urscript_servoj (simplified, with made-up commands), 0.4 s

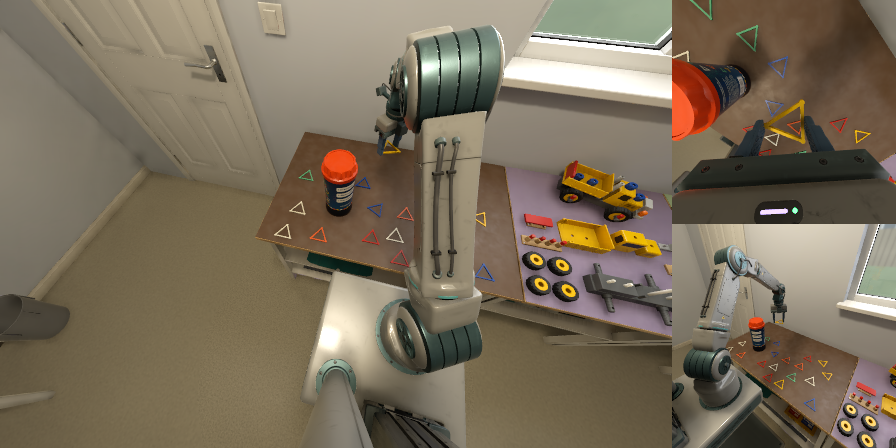R joints -28 35 -20 89 13 58 -43, 600 140 1008, 0 0 -100, 74 -68 0, 56. Torso joints 545. Base. Camera -13 166 1539, 47 12 -87, 24 -97 0
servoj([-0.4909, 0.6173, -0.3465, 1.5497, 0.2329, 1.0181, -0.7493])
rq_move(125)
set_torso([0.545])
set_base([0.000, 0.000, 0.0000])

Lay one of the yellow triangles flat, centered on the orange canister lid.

servoj([-0.6475, 0.5094, -0.3075, 1.6178, 0.1708, 1.0393, -0.6596])
rq_move(147)
set_base([0.000, 0.000, 0.0004])
